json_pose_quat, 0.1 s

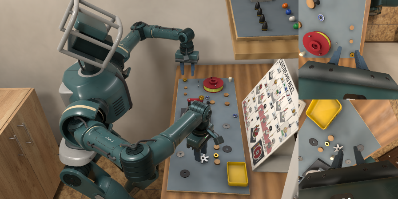R 445 -177 104, 0 0 -100, -51 -86 0, 33. L 379 375 107, 0 -1 -100, -97 22 0, 41. Base. Camera 452 -965 976, -17 78 -60, 99 13 -11
{"right": {"position": [0.445, -0.177, 0.104], "rotation": [0.001, -0.965, 0.262, -0.002], "gripper": 0.033}, "left": {"position": [0.379, 0.375, 0.107], "rotation": [0.002, 0.623, -0.783, 0.003], "gripper": 0.041}, "base": [0.000, 0.000, 0.000]}

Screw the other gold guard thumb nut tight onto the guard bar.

{"left": {"position": [0.367, 0.418, 0.093], "rotation": [0.002, 0.725, -0.688, 0.003]}}
